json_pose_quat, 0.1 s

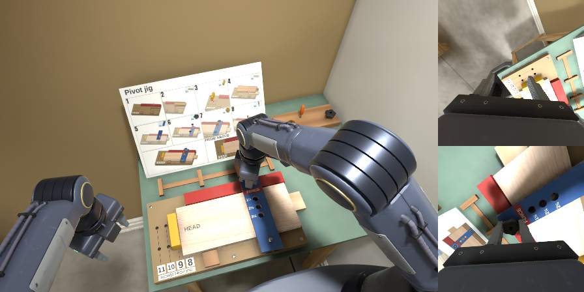R 451 28 943, 0 0 -100, -88 47 0, 33. L 330 393 1040, 0 0 -100, 81 -59 0, 73. Base. Camera 81 177 1673, 57 -10 -82, -23 -97 -4
{"right": {"position": [0.451, 0.028, 0.943], "rotation": [0.001, -0.514, 0.858, 0.000], "gripper": 0.033}, "left": {"position": [0.330, 0.393, 1.040], "rotation": [0.001, 0.890, 0.455, -0.001], "gripper": 0.073}, "base": [0.000, 0.000, 0.000]}

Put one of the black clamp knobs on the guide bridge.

{"right": {"position": [0.450, 0.029, 0.941], "rotation": [0.000, -0.373, 0.928, -0.001], "gripper": 0.044}}
